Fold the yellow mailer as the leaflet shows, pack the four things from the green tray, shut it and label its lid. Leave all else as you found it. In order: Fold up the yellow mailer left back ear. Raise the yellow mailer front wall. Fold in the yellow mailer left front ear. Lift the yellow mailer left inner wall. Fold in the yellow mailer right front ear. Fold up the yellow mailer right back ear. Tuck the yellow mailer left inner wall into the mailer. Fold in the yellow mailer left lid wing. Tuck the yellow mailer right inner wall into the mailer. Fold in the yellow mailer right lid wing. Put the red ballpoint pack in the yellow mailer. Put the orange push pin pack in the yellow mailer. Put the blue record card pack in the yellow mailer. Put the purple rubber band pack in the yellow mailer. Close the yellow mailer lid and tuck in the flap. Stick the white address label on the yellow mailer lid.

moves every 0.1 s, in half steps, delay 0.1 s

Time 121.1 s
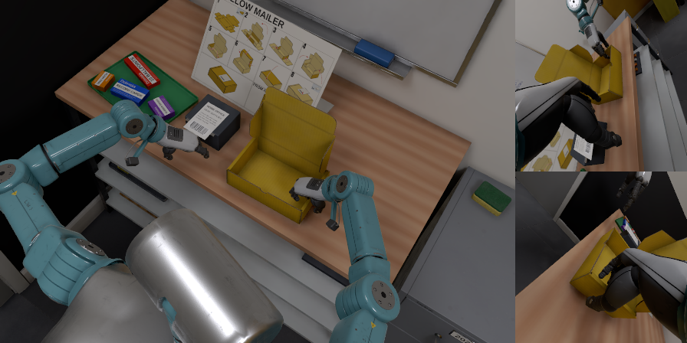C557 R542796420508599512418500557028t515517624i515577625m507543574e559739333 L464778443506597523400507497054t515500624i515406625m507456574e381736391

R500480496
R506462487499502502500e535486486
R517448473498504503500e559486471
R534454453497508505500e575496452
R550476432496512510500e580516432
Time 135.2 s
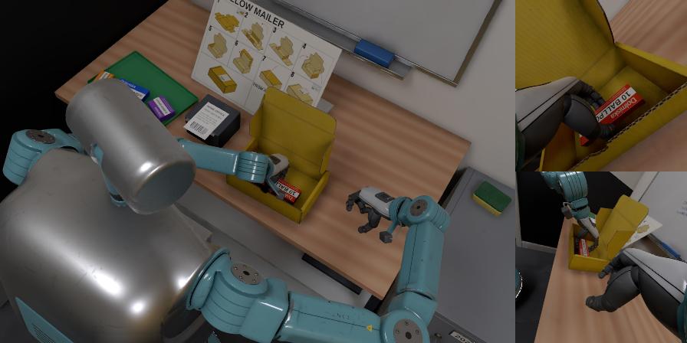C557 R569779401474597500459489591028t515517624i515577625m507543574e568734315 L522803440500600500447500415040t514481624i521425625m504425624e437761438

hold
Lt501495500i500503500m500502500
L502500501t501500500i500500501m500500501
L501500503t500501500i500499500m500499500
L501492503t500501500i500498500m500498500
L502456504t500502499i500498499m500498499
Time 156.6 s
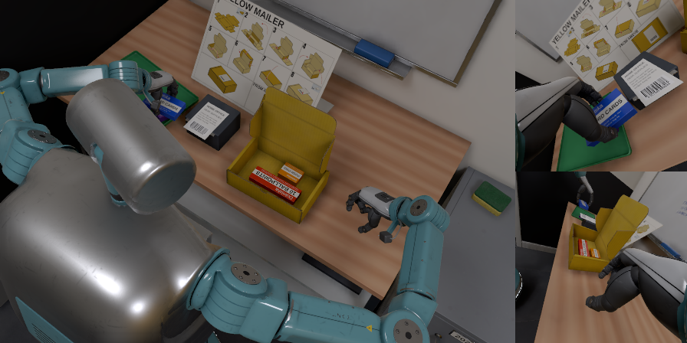C557 R569779401474597500459489591028t515517624i515577625m507543574e568734315 L446779487502600504451504413053t515488624i521420626m504420625e360737456

L572500422505502496500
L574500423507502497500
L573500421507502497500
L575500422505502496500e599538500
L578502428e604530496
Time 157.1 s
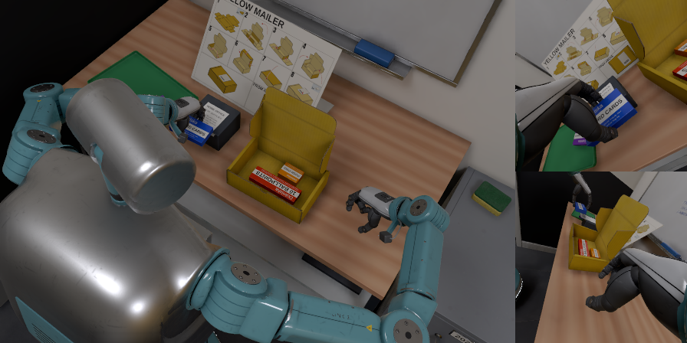C557 R569779401474597500459489591028t515517624i515577625m507543574e568734315 L466779466506599509449511415053t515488624i521420626m504420625e382751459

L582504436500502500500e611526489
L588504439499504502500e612520483
L590504443496502502500e609512476
L591504448493502503500e605506469
L593506452493502503500e599500465
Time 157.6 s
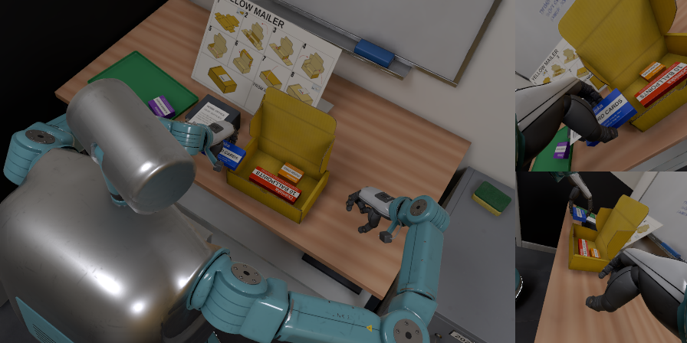C557 R569779401474597500459489591028t515517624i515577625m507543574e568735315 L489780448506599509448511415053t515488624i521420626m504420625e411757455

L596506459493502503500e594492462
L600508464493502503500e590486457
L601508466493502503500t499489499i501507499m500504499e587478455
L599510470493500503500e583460465
L588522484494500501500e567452476
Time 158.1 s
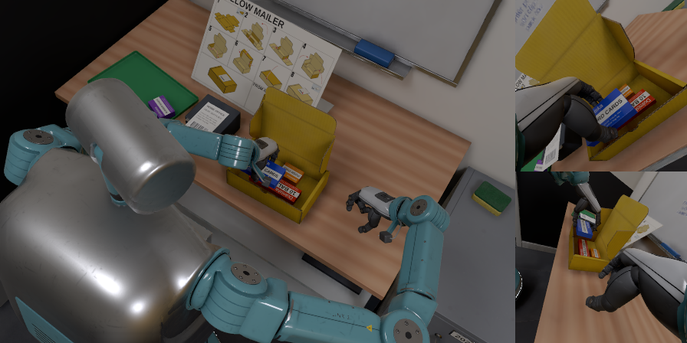C557 R569779401474597500459489591028t515517624i515577625m507543574e568734315 L516782437501600503446503416053t515488624i521420626m504420625e437754444

L571534500e548458483
L539526505498500499500e524476492
L512510503498500499500
hold
L499500502
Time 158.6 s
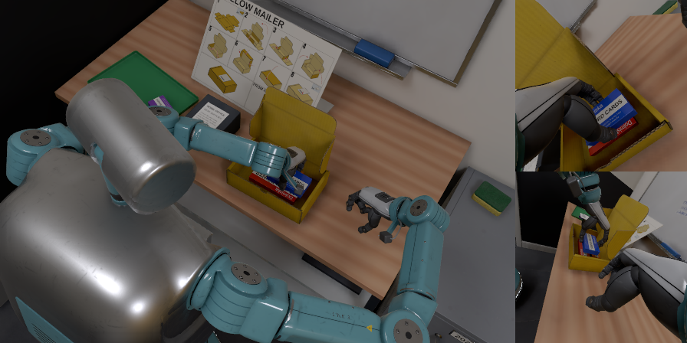C557 R569779401474597500459489591028t515517624i515577625m507543574e568734315 L531787435500600500446500416053t514488624i522420625m504419625e449746440

hold
hold
L501518503t502489499i499507499e501498503
L501538506e500494504
L501542506e500492504
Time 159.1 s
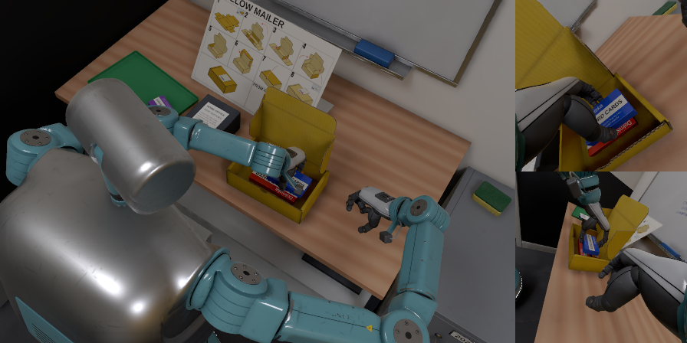C557 R569779401474597500459489591028t515517624i515577625m507543574e568734315 L531789435500600500446500416053t514488624i522420625m504419625e448746440

L501538503e501494503
L500530500e503500499
L500522500
L500512500
hold
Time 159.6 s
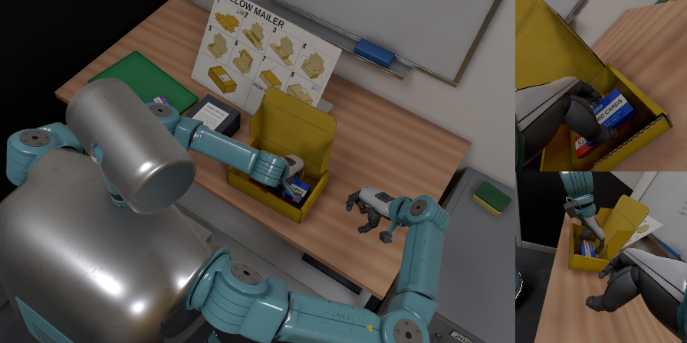C557 R569779401474597500459489591028t515517624i515577625m507543574e568734315 L531798436500600500446500416053t515488624i521420625m504420625e448745440

hold
Lt500491500i500505500m500503500
Lt500497500i500502500m500501500
L502500501t500501500i500499500m500499500
Lt500501500i500499500m500499500
Lt500501500i500498500m500498500
L500500500t500502500i500497500m500497500
Lt500505500i500494500m500494500
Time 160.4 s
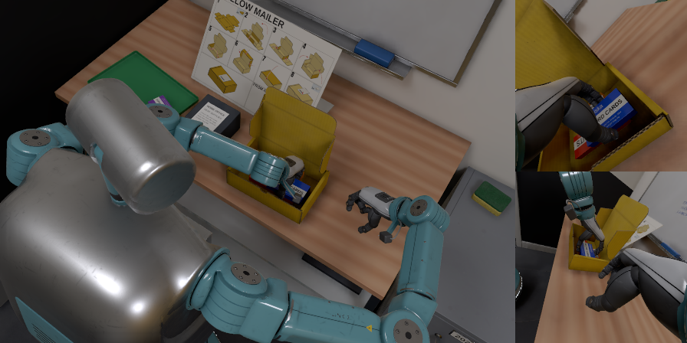C557 R569779401474597500459489591028t515517624i515577625m507543574e568734315 L531799436500600500446500416057t515491625i521418625m504418625e448745440

Lt500507500i500493500m500493500
Lt500505500
Li500497500m500497500
hold
Lt501500500
L501494503
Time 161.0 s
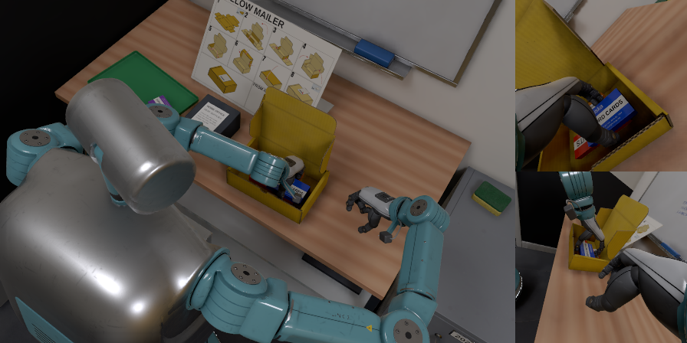C557 R569779401474597500459489591028t515517624i515577625m507543574e568734315 L531799436500600500446500416072t515497625i521410625m504410625e448745440

L502462504
L499430506e505456522
L469432511503500499500e484452544
L437454515506500499500e455472557
L412472516504500498500e435492559
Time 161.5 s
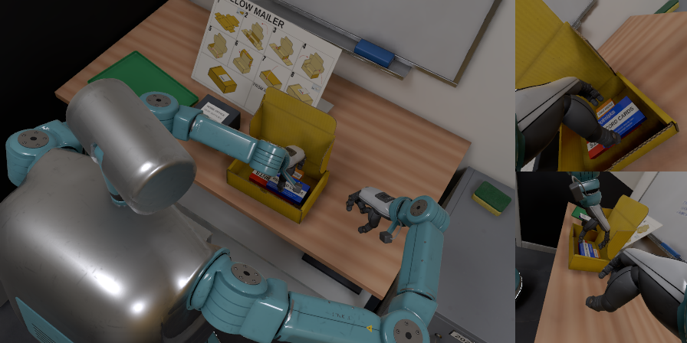C557 R569779401474597500459489591028t515517624i515577625m507543574e568735315 L529787437501600501446501416072t515497625i521410625m504410625e447738445

L402478517505502496500e423498556
L397482518507502497500e418500552
L396484520506502499500e415498546
L400488527506502499500e411494541
L404490537506504499500
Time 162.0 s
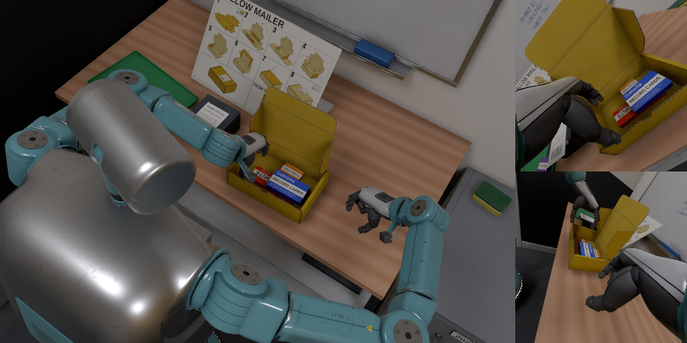C557 R569779401474597500459489591028t515517624i515577625m507543574e568735315 L503781442505600506445508417072t515497625i521410625m504410625e427737460

L407494548506508499500
L411496553506508499500
L413496556504508500500
L417496561502510501500
L427500572499512502500
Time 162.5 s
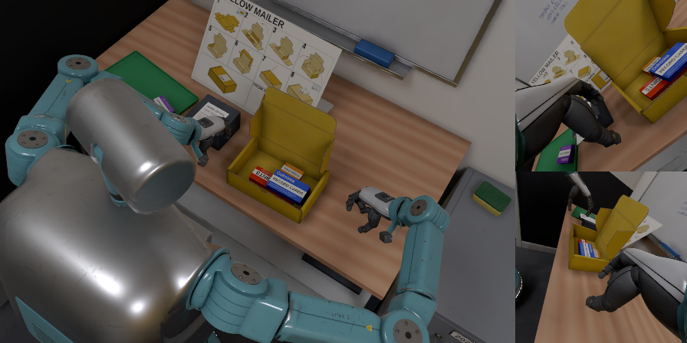C557 R569779401474597500459489591028t515517624i515577625m507543574e568734315 L479779455507599511440513421072t515497625i521410625m504410625e397734467

L436502580495514504500
L438500584494514506500
L439498587494512506500
L439498587494512506500
L440500585495514504500
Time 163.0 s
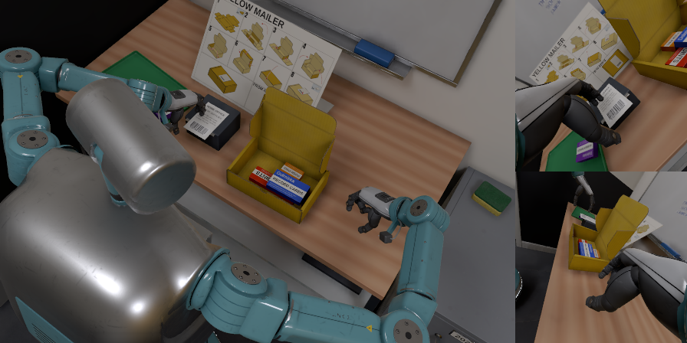C557 R569779401474597500459489591028t515517624i515577625m507543574e568734315 L460779476504600507430508429072t515497625i521410625m504410625e368726463

L438500584495514504500
L439502582494514506500e469476485
L444514578495516504500
L451534571496516502500
L464564550499512502500
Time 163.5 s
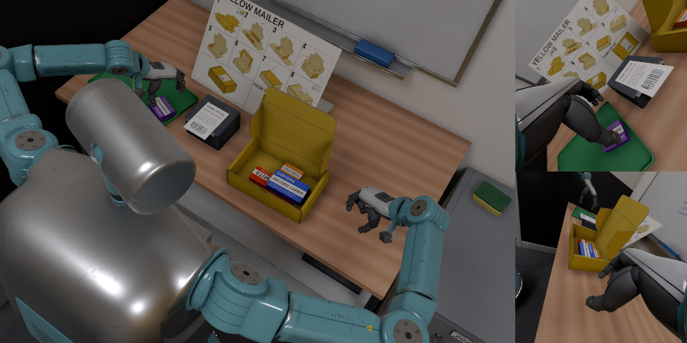C557 R569779401474597500459489591028t515517624i515577625m507543574e568734315 L444780498501600501421501438072t515497625i521410625m504410625e357721458

L478580528501510503500
L490556513
hold
hold
hold
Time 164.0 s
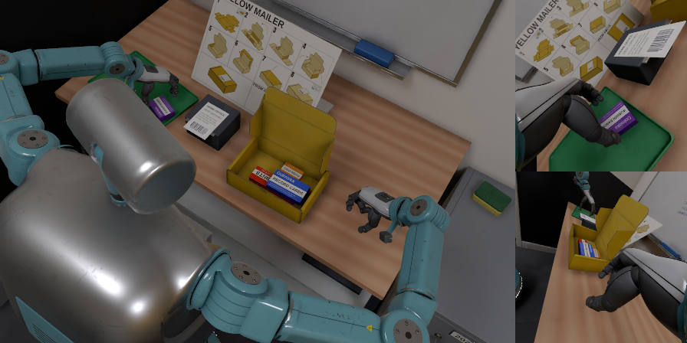C557 R569779401474597500459489591028t515517624i515577625m507543574e568734315 L438793506500600500417500444072t515497625i521410625m504410625e358724458

L501522498
L501544498
L499548497500498500500
L500540500
L500524500
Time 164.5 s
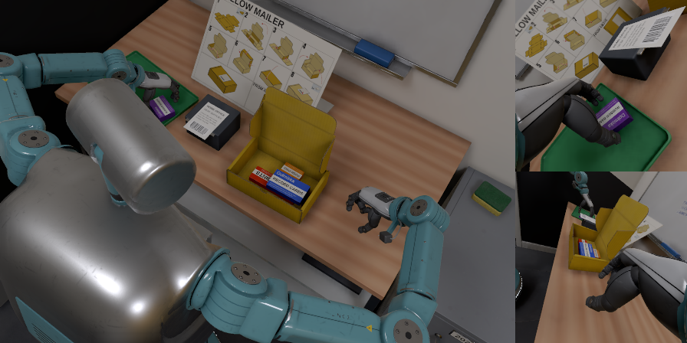C557 R569779401474597500459489591028t515517624i515577625m507543574e568734315 L438800506500600500417500444072t515497625i521410625m504410625e360727459

hold
hold
hold
Lt500495500i500506500m500506500
Lt500490500i500512500m500511500
Lt500489500i500512500m500512500
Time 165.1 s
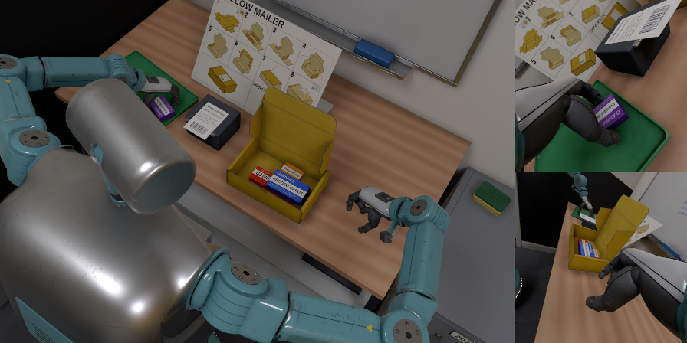C557 R569779401474597500459489591028t515517624i515577625m507543574e568734315 L438803506500600500417500443070t516496625i521411625m504411625e360728459

Lt500490500i500506500m500507500
Lt500492500i500505500m500505500
Lt500501500i500501500m500501500
Lt500498499i500504499m500502499
Lt500493499i500506499m500503499
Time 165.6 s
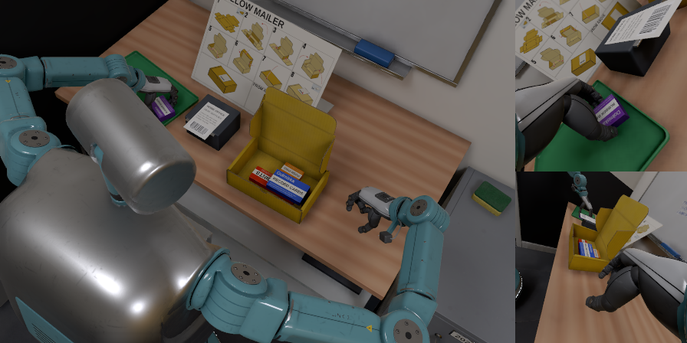C557 R569779401474597500459489591028t515517624i515577625m507543574e568734315 L438803506500600500418500443050t516487625i521422625m504422626e360728459

Lt500490499
Lt500489499i500507500m500504500
Lm500505500
Li499508499m500505499
Lt501489499
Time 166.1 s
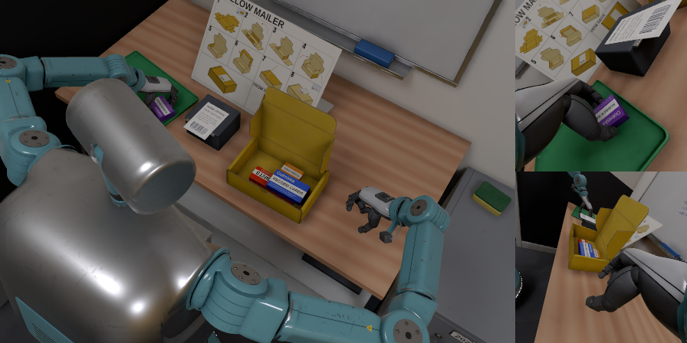C557 R569779401474597500459489591028t515517624i515577625m507543574e568734315 L438803506500600500418500443047t515486624i521424626m504423626e360728459

L500486500
L503460499
L506432494
L512412484498496499500
L522410472498492499500e488468497
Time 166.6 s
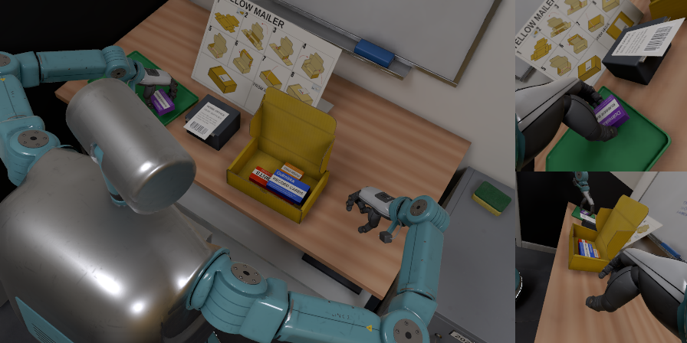C557 R569779401474597500459489591028t515517624i515577625m507543574e568734315 L439793505500600500418500443047t515486624i521425625m504424625e359726458

L532424456501488498500
L543450439504486498500
L555478423505486496500
L563496414505486496500
L565500411506484494500
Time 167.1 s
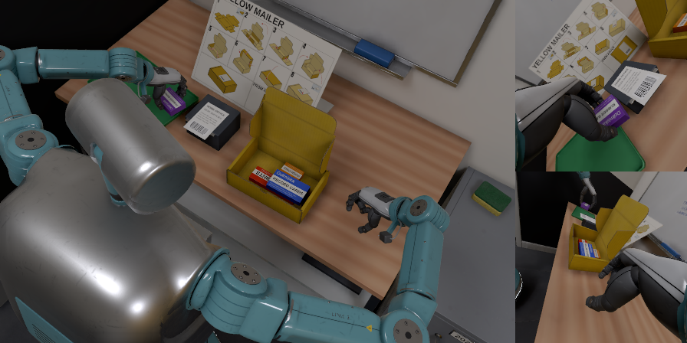C557 R569779401474597500459489591028t515517624i515577625m507543574e568734315 L450779489502600503425504434047t515486624i521425625m504424625e358722459

L565500411506484494500e561522526
L564500413506486494500e575524528
L564500413506486494500e588532525
L563500410504486493500e603538520
L569502416502488497500e616536514
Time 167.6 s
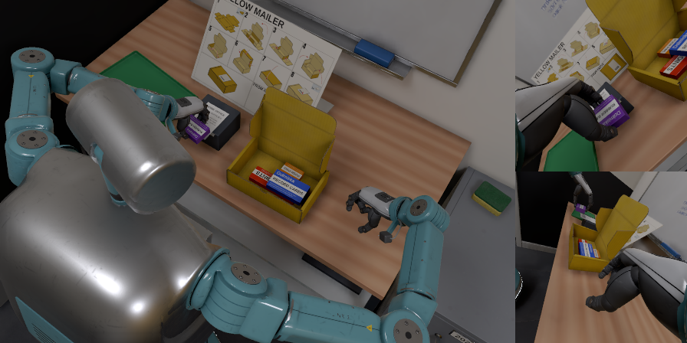C557 R569779401474597500459489591028t515517624i515577625m507543574e568734315 L470779463507599510436513424047t515486624i521425625m504424625e382731466

L579504429500488500500e629532505
L586504438496490502500e632526493
L589506440493492503500e628520481
L593508452493492503500e618514473
L597510469492492505500e606510467
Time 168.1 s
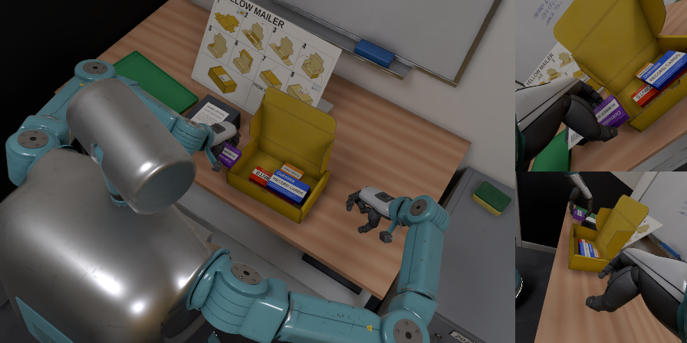C557 R569779401474597500459489591028t515517624i515577625m507543574e568734315 L490780447505600508443510418047t515486624i521425625m504424625e410737465

L592520492490494505500e582508466
L582538516487496506500e557510472
L556540523491498504500e533510481
L527522514
hold
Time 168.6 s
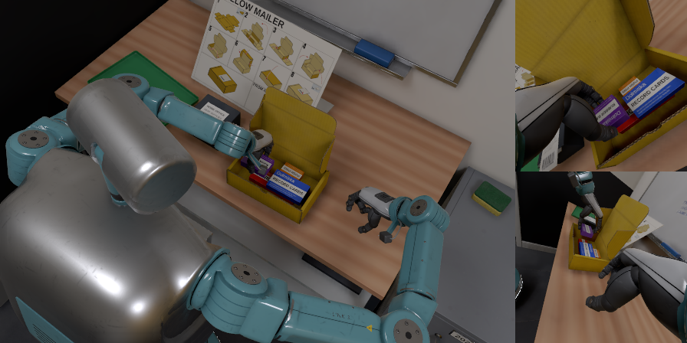C557 R569779401474597500459489591028t515517624i515577625m507543574e568735315 L511787447499600500447499415047t515486624i521425625m504424625e430739458

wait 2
L499500502
hold
L499500502
L499500502
hold
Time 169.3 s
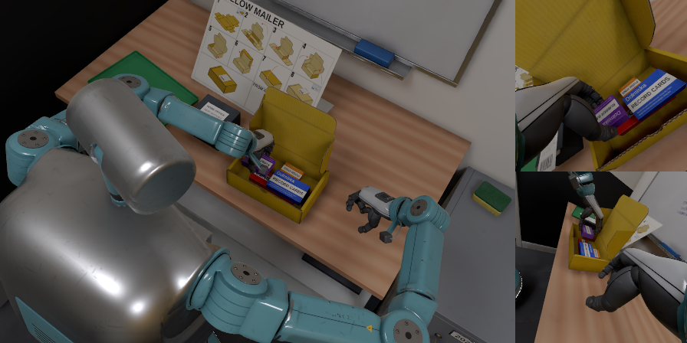C557 R569779401474597500459489591028t515517624i515577625m507543574e568734315 L511787448500600500447500415047t515486624i521425625m504424625e430739457

hold
L500518500
L501536498
L501542498
L500538500
L500530500
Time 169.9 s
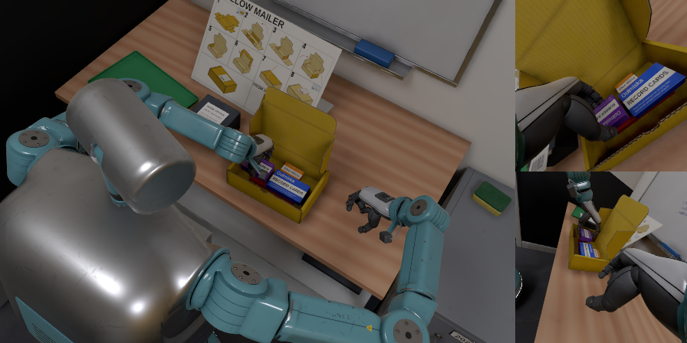C557 R569779401474597500459489591028t515517624i515577625m507543574e568734315 L511793448500600500447500415047t515486624i521425625m504424625e430743456

L500524500
L500512500
L500504500500502500500
hold
hold
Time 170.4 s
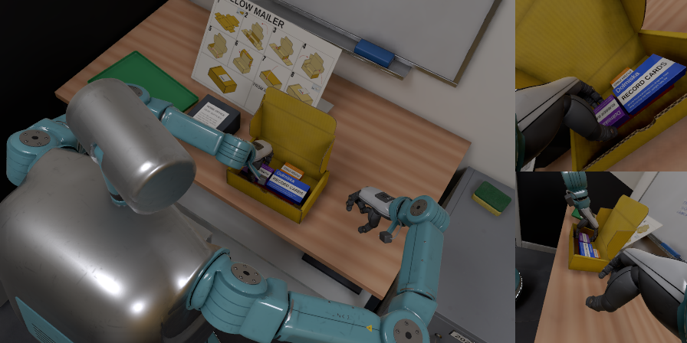C557 R569779401474597500459489591028t515517624i515577625m507543574e568734315 L511799448500600500446500416047t515486624i521425625m504424625e429745455

R502500501495508508500 Lt500492499i500505499m500503499
R504500500490516520500 Lt500497500i500502500m500501500
R504500500488520523500 L502500501t500501500i500499500m500499500
R504500500488520523500 L502498501t500501500i500499500
R503502499486520522500 L502486501t500501500i500498500m500498500
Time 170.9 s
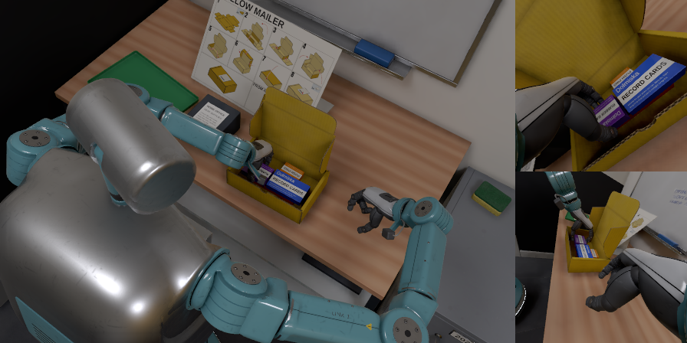C557 R569779401463593497469491595028t515517624i515577625m507543574e568735316 L511799448500600500446500416049t515488625i521424625m504423625e429745455

R503502499488520523500 L502472504t500502500i500498500m500497500
R504502500488520523500 L502448504t500505500i500493500m500493500e505470510
R504502500488520523500 L503430499501500498500t500504500e508462514
R503502499486520522500 L501436472504500493500t500501500e507476507
R504502498486520522500 L497452441507500485500t500499500e512494496
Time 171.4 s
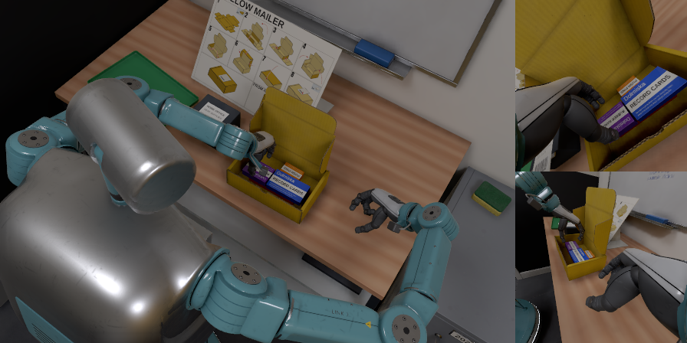C557 R570779401443582496489498599028t515517624i515577625m507543574e568736317 L512788448501600500446501416060t515492625i521417625m504417625e430740457

R504500498488520523500 L496458427509500482500e516502489
R504502498489518521500 L497464430509500482500t500499500e520502487
R501502498492510514500 L497480456505500489500
R500502500497504505500
L500500500
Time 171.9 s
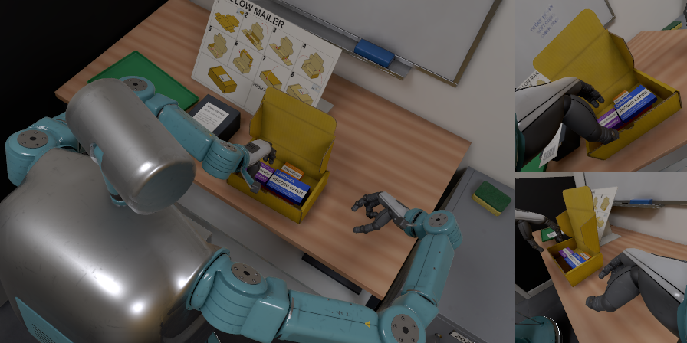C557 R570779401428570497504508600028t515517624i515577625m507543574e568737318 L511778433515599507447514416060t515491625i521416625m504416625e434739455

hold
hold
hold
L500500500 B500496504
B499485514
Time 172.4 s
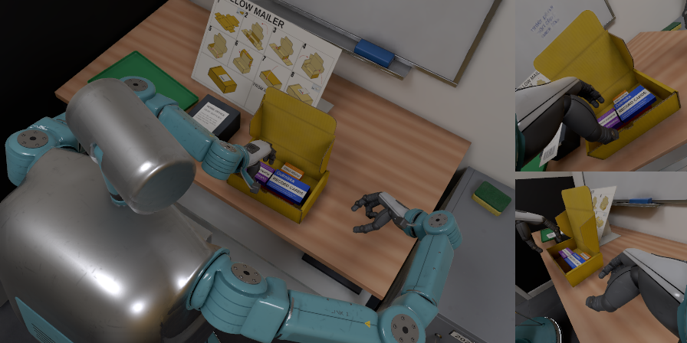C557 R570779401428570498505508600028t515517624i515577625m507543574e568737318 L511778433515599507447514416060t515491625i521416625m504416625e434739455

B498470529
B498456541
B499448549
B499446551
B499450549
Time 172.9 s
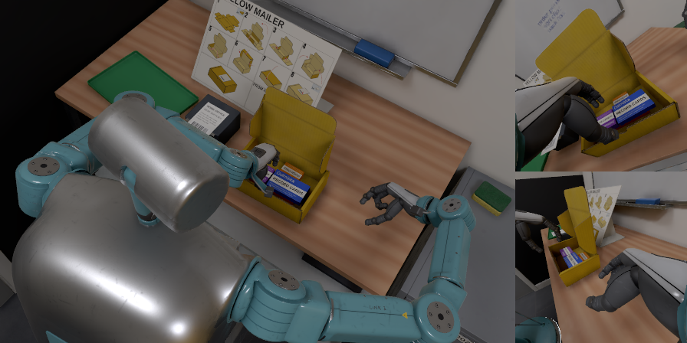C557 R578779407429570488491508599028t515517624i515577625m507543574e585737323 L515778431514599509459514410060t515491625i521416625m504416625e435739444

B499459541
B499471529
B499486514
hold
hold
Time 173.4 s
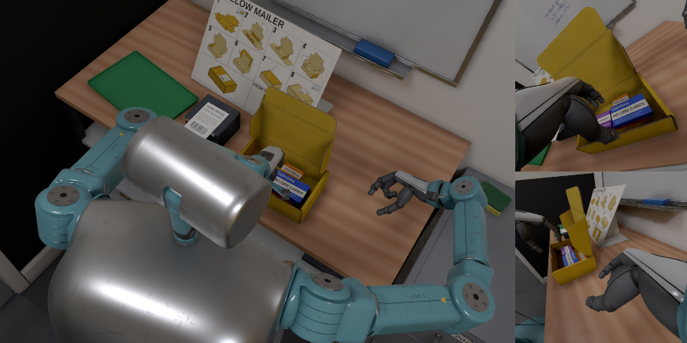C557 R584779413431570479479508597028t515517624i515577625m507543574e603737333 L519778430512599510470514406060t515491625i521416625m504416625e438739432

hold
hold
hold
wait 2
Rt500498500i500502500m499500502
Rt500491502i501510502m499502516
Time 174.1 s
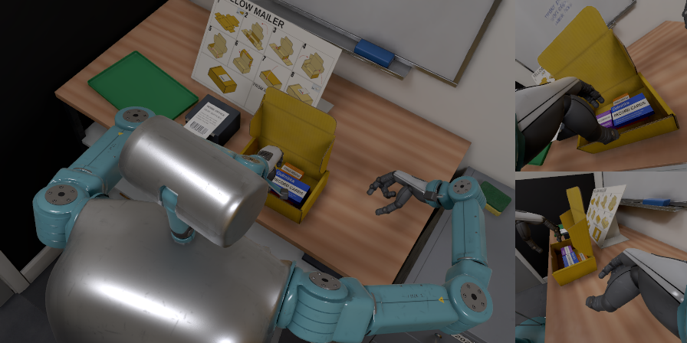C557 R583779413431570480480508598028t515517624i515577625m507543574e602737332 L518778430512599510470514406060t515491625i521416625m504416625e438739432

Rt500481501i503520501m498520539
Rt500476498i505521499m498544546
Rt500481497i505517497m499553532
Rm500543512
Rm500524501
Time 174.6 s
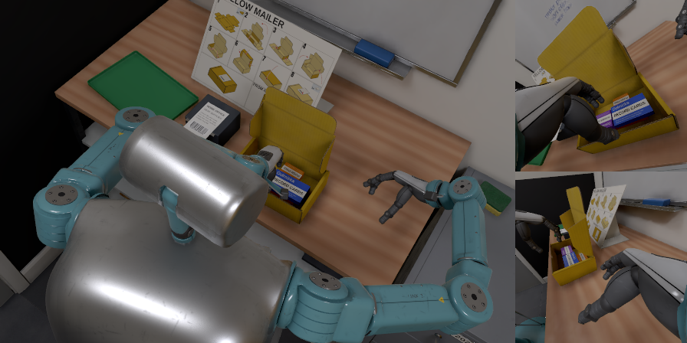C557 R583779413431570480480508598096t515489623i521604624m504596626e602737332 L518778430512599510470514406060t515491625i521416625m504416625e438739432

hold
hold
R493504512489506510500 L516478501502506497500t500497500i500503500m501503500
R487508525479514518500 L529454502506512494500t500491500i500509500m501509500
R484510530476518520500 L536446503507514493500t500489500i500512500m500512500
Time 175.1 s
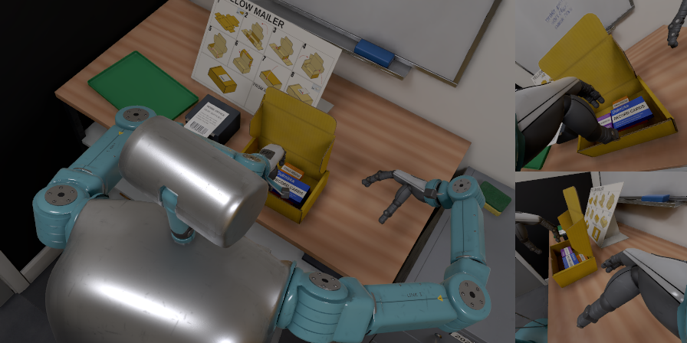C557 R582779415427565478482513598096t515488623i521605624m504606625e602738334 L521774430514598511467515407057t515489625i521418625m504417625e439738432

R485510528476518520500 L537446502506514490500t500489500i500511500m500512500
R484510525475516522500 L535446501506514490500t500497500i500505500m500505500
R483512527476516523500 L535446501507516493500t500497500i500503500m500503500e511468505
R483512527477518521500 L535446501507516493500t500501500i500501500e511466505
R483510527476518520500 L537446502505514492500t500496499i500504499m500502499e511470502
